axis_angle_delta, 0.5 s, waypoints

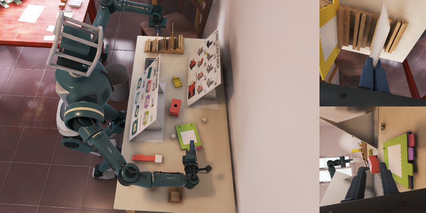R 562 -277 86, 18 96 -20, 18 -24 -95, 26. L 428 498 166, 3 30 -95, -99 10 0, 2. Base. Camera 335 -819 1354, 5 53 -85, 100 -7 2

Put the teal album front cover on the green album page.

right position: -2.1 11.0 3.7; rotation: -0.03 -0.93 0.36 29.6
left position: 5.2 -16.5 4.0; rotation: -0.75 0.53 0.40 13.2; gripper: 0.0
base: 0.0 0.0 0.0
